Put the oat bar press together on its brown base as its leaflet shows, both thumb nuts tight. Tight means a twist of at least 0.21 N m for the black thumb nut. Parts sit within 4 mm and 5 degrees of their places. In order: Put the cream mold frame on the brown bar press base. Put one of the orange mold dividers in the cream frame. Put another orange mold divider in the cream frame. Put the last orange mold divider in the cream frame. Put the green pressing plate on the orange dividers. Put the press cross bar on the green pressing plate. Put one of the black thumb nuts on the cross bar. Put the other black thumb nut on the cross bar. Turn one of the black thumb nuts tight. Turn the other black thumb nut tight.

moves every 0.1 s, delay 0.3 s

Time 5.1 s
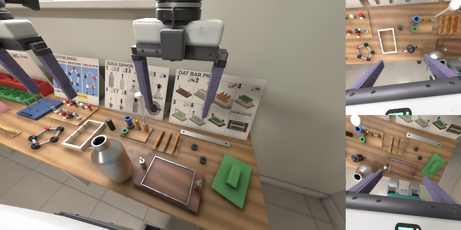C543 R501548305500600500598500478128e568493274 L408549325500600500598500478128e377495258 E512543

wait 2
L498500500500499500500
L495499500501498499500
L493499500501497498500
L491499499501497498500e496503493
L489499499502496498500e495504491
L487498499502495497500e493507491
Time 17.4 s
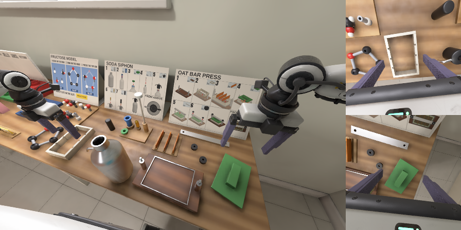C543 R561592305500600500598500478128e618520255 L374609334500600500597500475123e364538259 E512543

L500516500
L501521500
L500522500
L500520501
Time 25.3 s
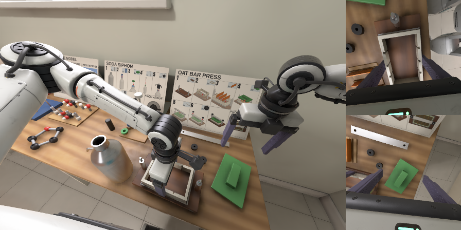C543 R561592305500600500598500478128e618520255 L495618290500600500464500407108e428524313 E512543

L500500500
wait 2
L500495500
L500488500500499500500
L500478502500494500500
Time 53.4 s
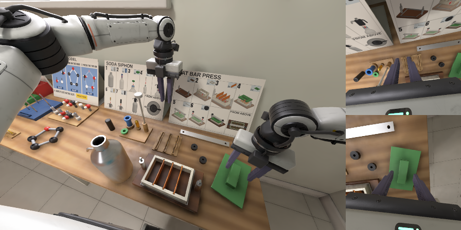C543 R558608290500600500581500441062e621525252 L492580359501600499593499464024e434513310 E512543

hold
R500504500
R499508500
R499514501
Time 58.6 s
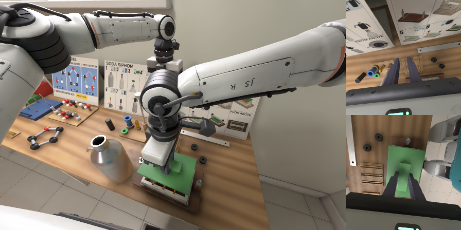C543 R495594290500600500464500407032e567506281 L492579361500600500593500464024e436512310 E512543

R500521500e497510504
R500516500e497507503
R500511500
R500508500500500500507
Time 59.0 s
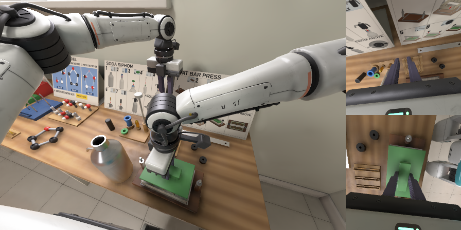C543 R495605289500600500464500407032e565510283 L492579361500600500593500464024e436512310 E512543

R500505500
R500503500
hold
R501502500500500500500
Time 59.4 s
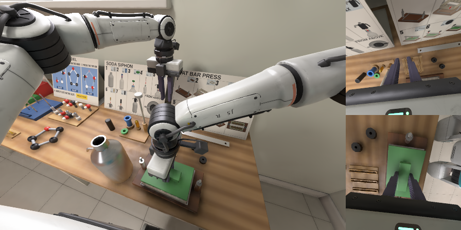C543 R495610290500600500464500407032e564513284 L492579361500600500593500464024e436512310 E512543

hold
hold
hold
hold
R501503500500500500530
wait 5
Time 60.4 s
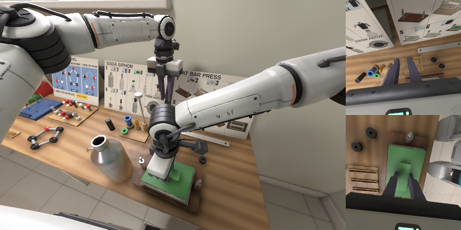C543 R495610290500600500464500407032e564513284 L492579361500600500593500464024e436512310 E512543

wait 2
R500497500
R500491500
R501480502
R504472504
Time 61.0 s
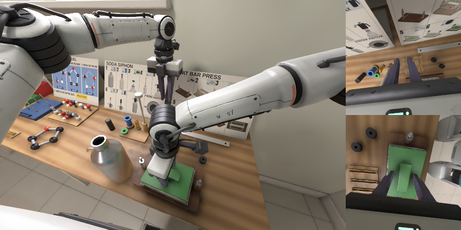C543 R495611290500600500464500407062e564513284 L492579361500600500593500464024e436512310 E512543

R509471511
R515474519500500500483
R522482528
R528491534
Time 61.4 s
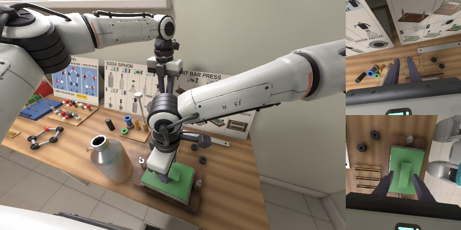C543 R496603291500600500465500407062e566510283 L492579361500600500593500464024e436512310 E512543

R531497538500499500500
R533500539
R533501539
R532501540e510506499
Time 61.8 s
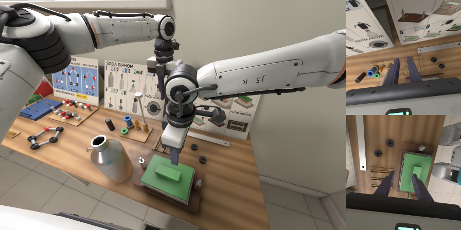C543 R505594302499600500465500406045e575509281 L492579361500600500593500464024e436512310 E512543

R532501539
R531504537500499499500
R527514533
R522524527
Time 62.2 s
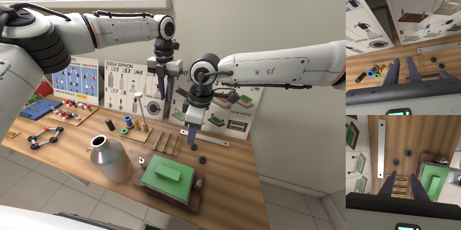C543 R519594320499600500465500406045e582513280 L492579361500600500593500464024e436512310 E512543

R516532521
R512536516
R508529510
R505519506
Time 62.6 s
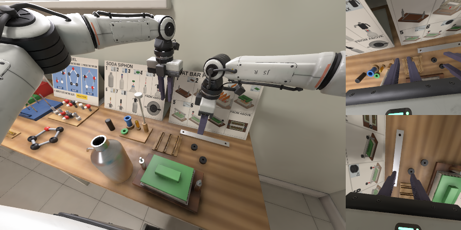C543 R532600334500600499466499406045e583519281 L492579361500600500593500464024e436512310 E512543

R501509503
hold
R500500500
hold
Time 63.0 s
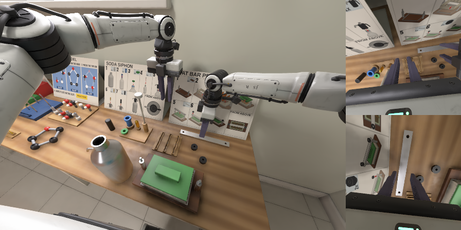C543 R536613339500600499466499406045e583527283 L492579361500600500593500464024e436512310 E512543

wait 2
R500503501
R500507501
R500513500
R500517500
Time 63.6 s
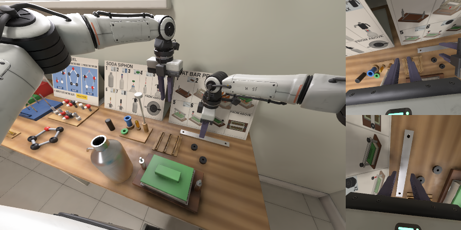C543 R536614339500600500466500406045e583527283 L492579361500600500593500464024e436512310 E512543

R500518500
R500517500
R500513501
R501508500
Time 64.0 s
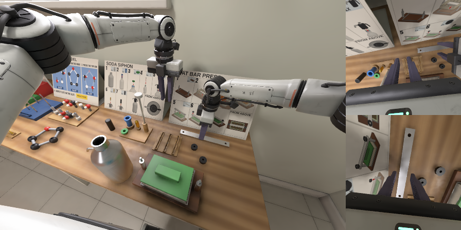C543 R536619339500600500466500406045e582530284 L492579361500600500593500464024e436512310 E512543

R500503500
R500501500
hold
R500500500500500500472
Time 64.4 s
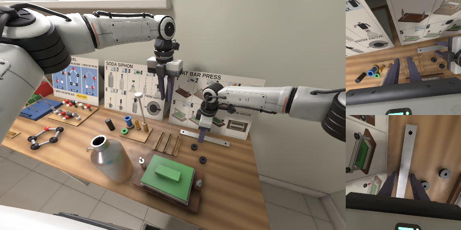C543 R536625339500600500466500406045e581534284 L492579361500600500593500464024e436512310 E512543

hold
hold
hold
hold
hold
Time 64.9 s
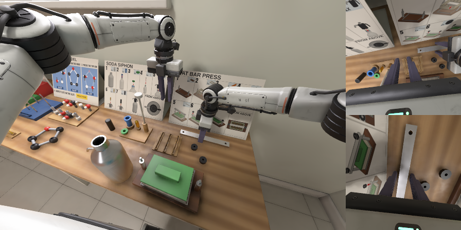C543 R536625339500600500466500406030e581534284 L492579361500600500593500464024e436512310 E512543

R500496500 L496494501
R500489500 L490487502
R498477499 L484478504
R496466497 L480473504
R493459494e501474496 L482477503
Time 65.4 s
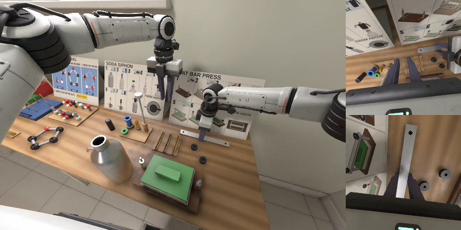C543 R536624339500600500466500406028e581534284 L491578361500600500593500464024e435512310 E512543

R489455491 L488484502
R485455488500500500500 L494492501500500501500
R481459485
R474471479 L500500500
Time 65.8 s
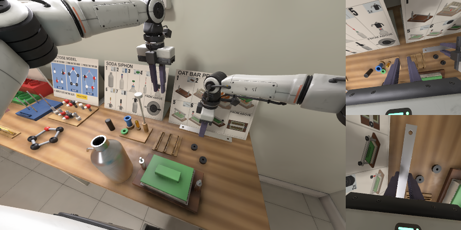C543 R534611338500600500466500406028e583526283 L484568363501600500593499464024e431508309 E512543

R467483474
R462492470
R460497468
R461498469e479490502
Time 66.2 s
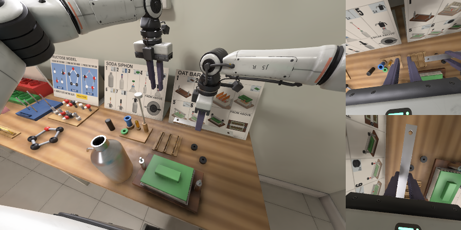C543 R525594331500600501466500406028e581516281 L482566363500600500593500464024e431508308 E512543

R464498472499501500500
R473499478
R482499486500500501500
R492499493
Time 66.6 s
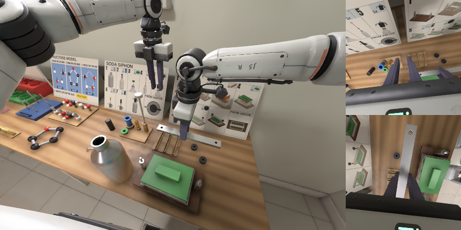C543 R508592318500600501466501406028e573511282 L482566363500600500593500464024e432508308 E512543

hold
hold
R498500495
R495501487
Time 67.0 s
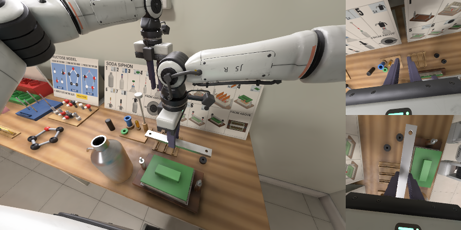C543 R500592311500600500465500406028e568510282 L482566363500600500593500464024e432508308 E512543

R491501476
R488501468
R488503466
R489504469
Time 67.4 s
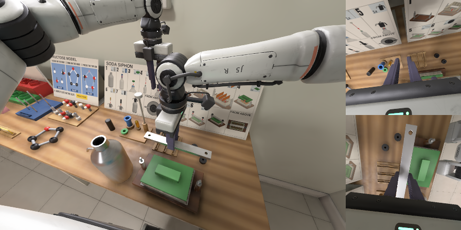C543 R499592308500600500465500406028e568509282 L482566363500600500593500464024e432508308 E512543

R492506479
R496507488
R498508495
R499509499
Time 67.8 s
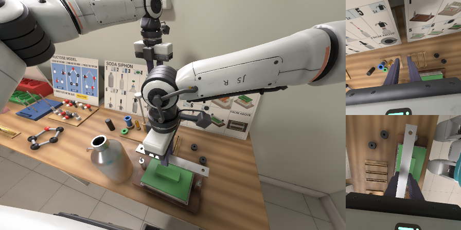C543 R493594294500600501465501406028e565507282 L482566363500600500593500464024e432508308 E512543

R500511500
R501511500e497502501
R500511500
R500511500
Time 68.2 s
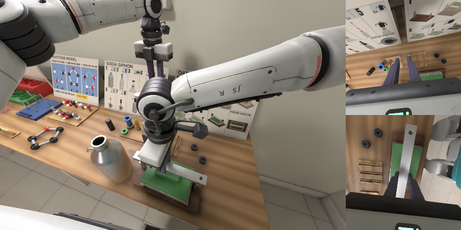C543 R492597291500600500465500406028e564508282 L482566363500600500593500464024e432508308 E512543

R500509500
R500507500
R500505500
hold
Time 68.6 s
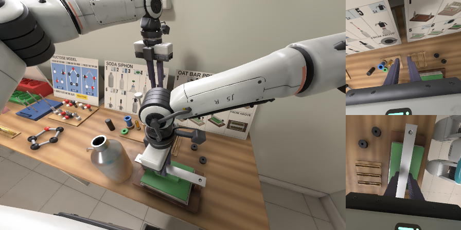C543 R492602291501600500465500406028e562510283 L482566363500600500593500464024e432508308 E512543

hold
R500504500
R500503500500501501500
hold
R500503499
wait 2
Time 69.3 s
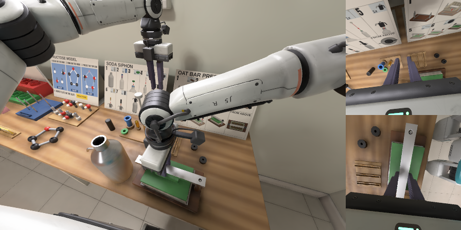C543 R492603291500600500465500406028e562510283 L482566363500600500593500464024e432508308 E512543

R500504499
hold
R500505499
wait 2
R500501499
R500498499
R501496500
R500495500
R500498501
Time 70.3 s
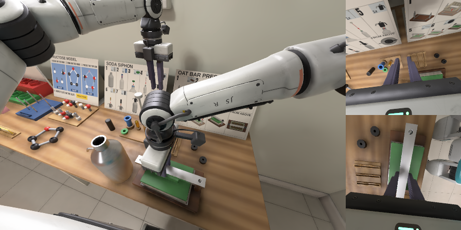C543 R492603291500600500465500406028e562510283 L482566363500600500593500464024e432508308 E512543

R500501501
R500502500
R500502500
R500503500
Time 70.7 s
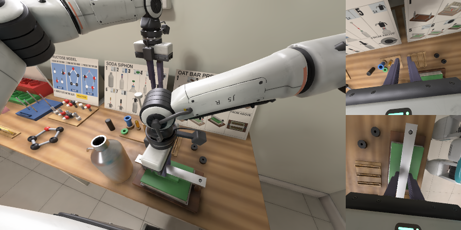C543 R492602291500600500465500406028e563509283 L482566363500600500593500464024e432508308 E512543

R500503500
R500503500500500499500
R501503500
hold
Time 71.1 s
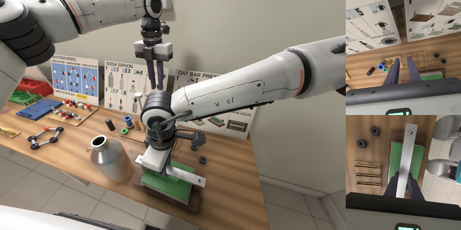C543 R492603291499600500465500406028e563510283 L482566363500600500593500464024e432508308 E512543

hold
hold
R501502499
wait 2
R500501500499500499518
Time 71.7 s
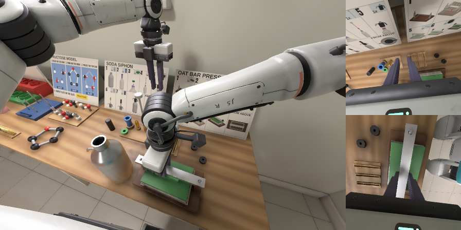C543 R492604291499600501465500406028e563510283 L482566363500600500593500464024e432508308 E512543

hold
hold
hold
hold
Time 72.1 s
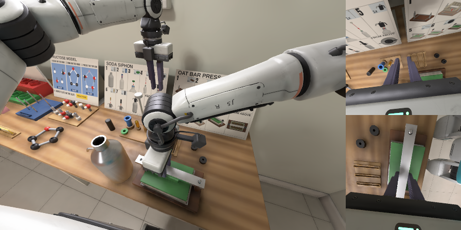C543 R492604291499600500465500406028e563511284 L482566363500600500593500464024e432508308 E512543

R500500500
hold
hold
R500495500
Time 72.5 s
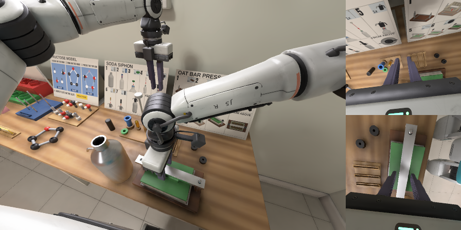C543 R492605291499600500465500406046e563511284 L482566363500600500593500464024e432508308 E512543

R501490500500499500500
R504483503500495500500
R508479508500490500500
R516482517500481500500
R524488525500472500503
